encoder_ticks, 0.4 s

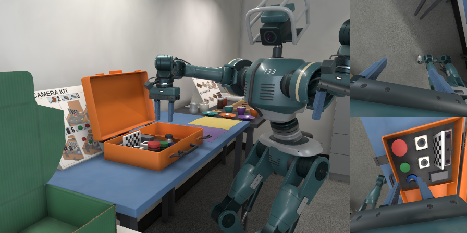R joints 97 20 -87 78 -85 98 24, 517 -72 162, 0 -1 -100, 58 -82 1, 45. L joints 22 111 -10 96 117 -97 -5, 333 504 251, 5 -10 -99, -16 -98 10, 110. Torso joints 336. Base. Camera 1009 965 417, -45 -87 -21, -89 46 1
3155,2271,1063,2934,1084,3159,2316,45,2296,3308,1935,3145,3378,942,1987,110,336,0,0,2048

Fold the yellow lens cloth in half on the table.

3156,2270,1063,2933,1084,3160,2316,45,2519,3209,1728,3200,3334,922,1878,110,335,0,0,2048
